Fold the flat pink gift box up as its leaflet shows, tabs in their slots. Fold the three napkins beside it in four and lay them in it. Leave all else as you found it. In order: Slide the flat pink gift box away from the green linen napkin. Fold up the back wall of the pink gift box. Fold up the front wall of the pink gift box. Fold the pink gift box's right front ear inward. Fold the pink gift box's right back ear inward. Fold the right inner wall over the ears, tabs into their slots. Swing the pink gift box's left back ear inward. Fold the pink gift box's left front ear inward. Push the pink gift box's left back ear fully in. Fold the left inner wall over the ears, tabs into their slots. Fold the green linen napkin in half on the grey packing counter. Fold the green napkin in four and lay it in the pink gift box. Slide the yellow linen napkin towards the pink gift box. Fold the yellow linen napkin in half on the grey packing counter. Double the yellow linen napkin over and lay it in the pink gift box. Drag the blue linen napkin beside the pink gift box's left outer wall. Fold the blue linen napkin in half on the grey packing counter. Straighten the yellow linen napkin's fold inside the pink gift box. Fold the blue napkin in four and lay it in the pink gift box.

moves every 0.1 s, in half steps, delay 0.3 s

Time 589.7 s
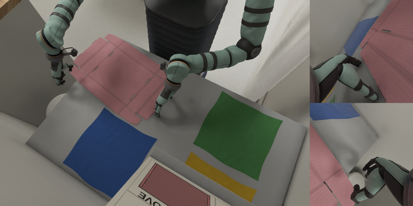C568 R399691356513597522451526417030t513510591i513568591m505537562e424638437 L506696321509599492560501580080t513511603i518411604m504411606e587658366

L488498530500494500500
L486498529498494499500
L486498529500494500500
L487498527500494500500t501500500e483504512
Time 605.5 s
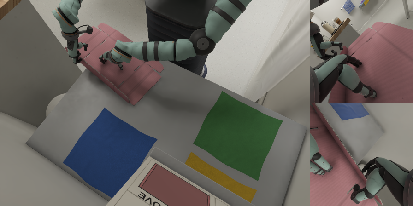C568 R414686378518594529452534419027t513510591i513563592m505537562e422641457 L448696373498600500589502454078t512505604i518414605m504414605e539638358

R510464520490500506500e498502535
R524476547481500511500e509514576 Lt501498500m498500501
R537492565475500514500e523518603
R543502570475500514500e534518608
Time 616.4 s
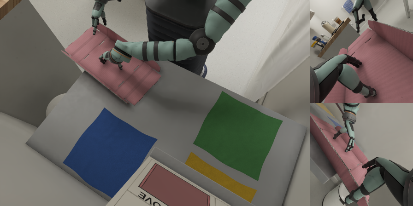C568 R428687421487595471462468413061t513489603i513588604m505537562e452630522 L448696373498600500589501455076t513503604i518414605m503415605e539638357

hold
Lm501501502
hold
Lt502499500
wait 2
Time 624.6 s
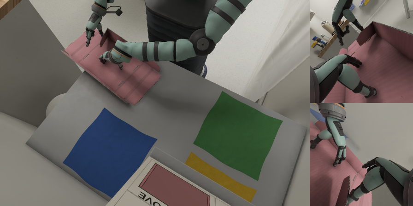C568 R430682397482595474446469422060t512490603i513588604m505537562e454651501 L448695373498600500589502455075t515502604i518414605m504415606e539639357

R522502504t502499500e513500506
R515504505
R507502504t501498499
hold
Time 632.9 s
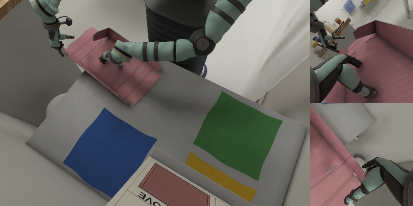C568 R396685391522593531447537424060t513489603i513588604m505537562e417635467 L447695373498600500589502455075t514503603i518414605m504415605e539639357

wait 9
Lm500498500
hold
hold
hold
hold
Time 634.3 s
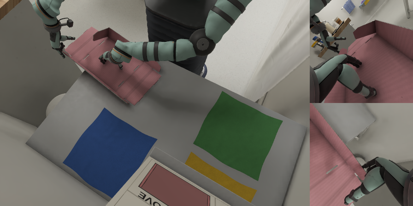C568 R396685391521593531447537424060t513489603i513588604m505537562e417635467 L448696373498600500589502455075t514503603i518414605m504415605e539639357

hold
Lm500498501
hold
Lt499500500
hold
Lm499498502
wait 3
Lt499500500m500498501
hold
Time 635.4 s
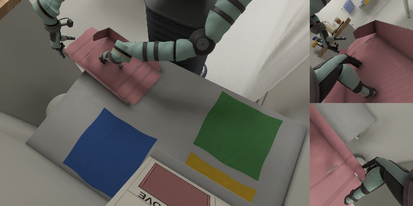C568 R396685391521593531447537424060t513489603i513588604m505537562e417635467 L448695373498600500589502455075t514503603i518414605m503415606e539639357

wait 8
Lm500498500
hold
hold
hold
hold
Lm500498501
hold
hold
hold
hold
Lt498500500
hold
hold
hold
hold
Lm500497502
hold
hold
hold
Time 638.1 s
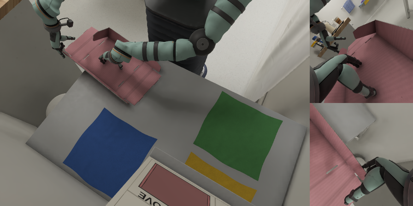C568 R396685391521593531447537424060t513489603i513588604m505537562e417635467 L448696373498600500589501455075t514503604i518414605m503415605e539639357

hold
hold
Lt499500500
hold
Lm500498500
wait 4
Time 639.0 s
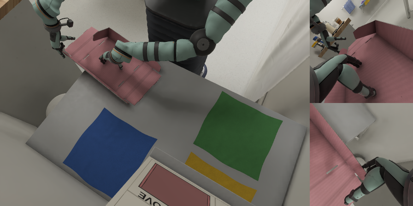C568 R396685391521593531447537424060t513489603i513588604m505537562e417635467 L448695373498600500589502455075t513503604i518414605m504415605e539639357

hold
R507494517
R514492531
R520490532
R524488528 Lm499498501
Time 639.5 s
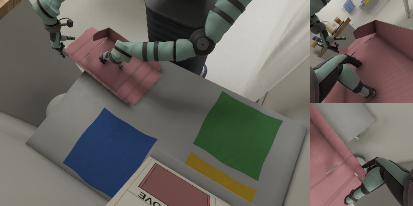C568 R397685392521593530447537424060t513489603i513588604m505537562e417635468 L448696373498600500589502455076t514503604i518414605m504415605e539639357

R531486524503500499500
R539486519504500497500i499501499 Lt500499500
R542486514
R544488506
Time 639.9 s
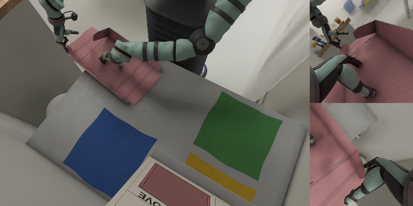C568 R402683399521593531447537424061t513489603i513588604m505537562e417633476 L448696373498600500589502455076t513503604i518414605m503415605e539639357

R545490500501500498500
R544490493504500497500i500503499
R541492484i501504499
R540494477
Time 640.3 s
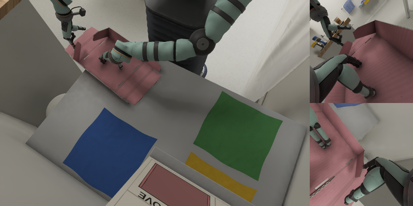C568 R411681400522592532447539424060t513489603i512587604m505537562e418633478 L448696373498600500589502455075t513503603i518414605m503414605e539639357

R537498474497500501500i501503499e511520478
R532502471491500505500 Lm500498501
R527506468490500506500
R520510468489500508500i501500500
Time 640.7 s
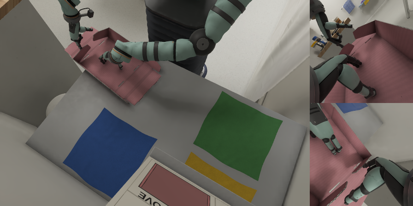C568 R420680396522592532447539425062t513489603i513590603m505537562e418635474 L448696373498600500589502455075t513503603i518414605m503414605e539638357

R514512467489500508500i501499500
R510512471490500506500 Lt501500500
R506510474491500505500i500499500
R502508479493498505500
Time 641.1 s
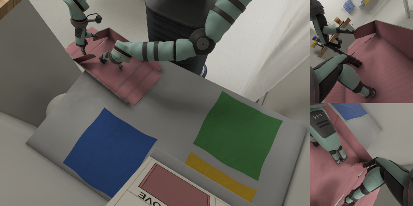C568 R424682389517595525445530422061t513489603i513590603m505537562e422640470 L448696373498600500589502455075t513502603i518414605m503414605e539638357

R502504487
R502500496497500501500
R500498500
hold
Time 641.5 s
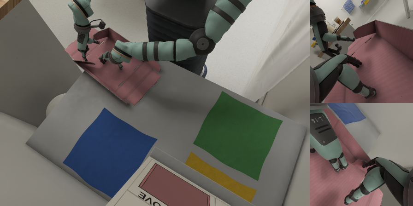C568 R425685384514597520445524420061t513489603i513589603m505537562e424642467 L448696373498600500589502455075t514502603i518414605m504414605e539638358

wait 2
R499498502 Lm499499501
Ri500499500
Ri500497501
R500500500i500496501
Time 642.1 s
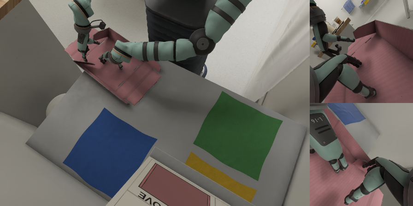C568 R425685384514597519445524420061t513489603i513589603m505537562e424642468 L448696373498600500589502455075t514502603i518414605m504414605e539638357

Ri500496501
Ri500496501
Ri500496501
Ri501496501
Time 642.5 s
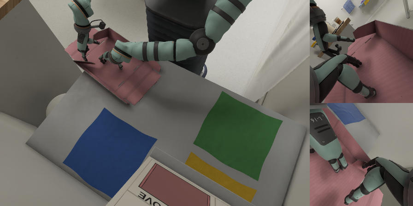C568 R425685384514597519445524420059t513489603i513585604m505537562e424642468 L448696373498600500589502455076t514503603i518414605m503414605e539638357

hold
Ri500504500
Ri500508499
Ri499509498
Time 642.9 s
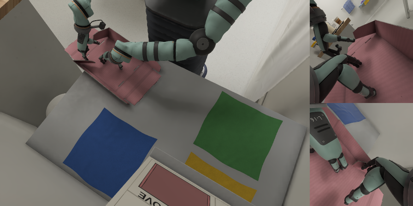C568 R425685384514597519445524420057t513489603i513580606m505537562e424642468 L448696373498600500589502455076t514503603i518414605m503414605e539638357

Ri500506498
Ri500505498
Lt502500500
hold
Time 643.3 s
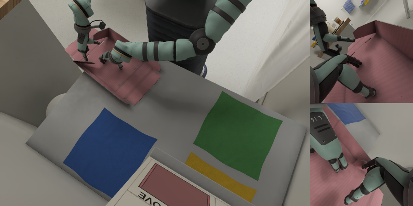C568 R425685384514597520445524420060t513489603i513587604m505537562e424642468 L448696373498600500589502455076t514503603i518414605m503414605e539638357

hold
hold
Ri499501499
hold
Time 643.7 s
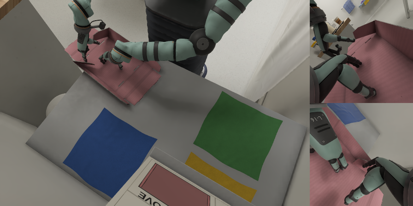C568 R425685384514597520445524420062t513489603i513590603m505537562e424642468 L448696373498600500589502455076t514503603i518414605m503414605e539638357

Ri499500500
hold
Ri501499500
Ri501497500
Ri501497501
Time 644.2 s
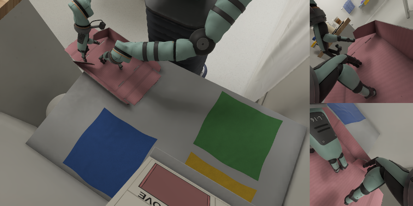C568 R425685384514597520445524420062t513489603i512591603m505537562e424642468 L448696373498600500589502455076t514503603i518414605m503414605e539638357

Ri501497501
Ri500496502 Lm500500501
Ri500495501
Ri500501500
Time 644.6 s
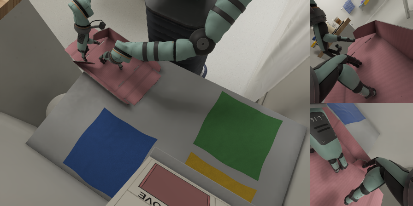C568 R425685384514597519445524420060t513489603i513587604m505537562e424642468 L448696373498600500589502455076t514503603i518414605m503414605e539638357

Ri500505499
Ri500506499
Ri500504499
Ri500503499
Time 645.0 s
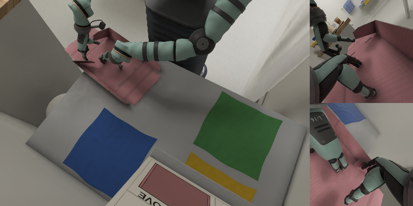C568 R425685384514597520445524420059t513489603i513584605m505537562e424642468 L448696373498600500589502455076t514503603i518414605m504414605e539638357

hold
hold
Lt502500500
Lm499500502
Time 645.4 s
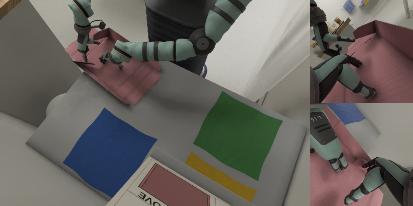C568 R425685384514597520445524420061t513489603i513589604m505537562e424642468 L448696373498600500589502455076t514503603i518414605m504414605e539638357

hold
hold
Ri500500499
Ri501500500
Ri501500500
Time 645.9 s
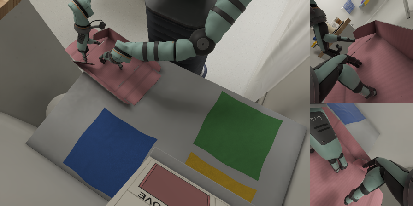C568 R425685384514597520445524420062t513489603i513590603m505537562e424642468 L448695373498600500589502455076t514503603i518414605m503415606e539638357

Ri500501500
hold
Ri499500500
Lm499499500
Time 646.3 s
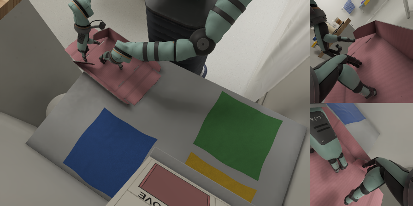C568 R425685384514597520445524420061t513489603i513590604m505537562e424642468 L448695373498600500589502455076t514503603i518414605m503415606e539638357

hold
hold
Ri501500499
hold
Ri501500499
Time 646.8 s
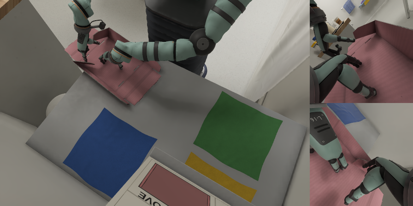C568 R425685384514597519445524420061t513489603i512589604m505537562e424642468 L448696373498600500589502455076t514503603i518414605m503414605e539638358

Ri500501500
hold
hold
hold
